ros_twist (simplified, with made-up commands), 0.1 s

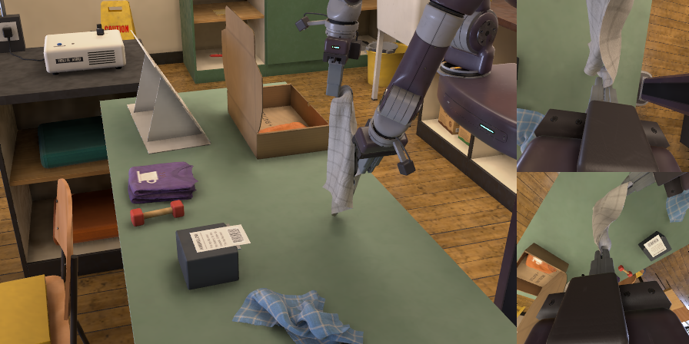R 444 -86 333, 8 -1 -100, 51 86 3, 2. L 408 34 200, 1 -54 -84, -100 0 -1, 5. Base. Camera 924 1137 815, -22 -86 -47, -97 25 -1

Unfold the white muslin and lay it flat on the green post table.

right_twist: {linear: {x: -0.036, y: -0.029, z: -0.012}, angular: {x: -0.01, y: -0.03, z: -0.52}}
right_gripper: {position: 0.003}
left_twist: {linear: {x: -0.015, y: 0.041, z: 0.050}, angular: {x: 0.45, y: 0.05, z: 0.00}}
left_gripper: {position: 0.004}
cmd_vel: {linear: {x: 0.000, y: 0.000}, angular: {z: 0.00}}
